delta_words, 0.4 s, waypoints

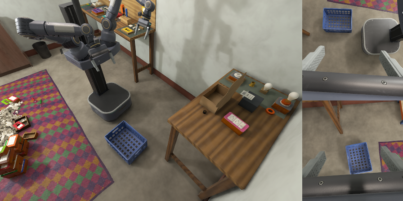R -293 550 768, 38 82 -43, -74 0 -67, 110. L -89 551 1198, -36 86 -36, -71 0 71, 110. Base. Camera 856, 0 76 65, 100 0 0

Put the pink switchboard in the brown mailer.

R left 1 near 1 L left 1 near 1 B517592459
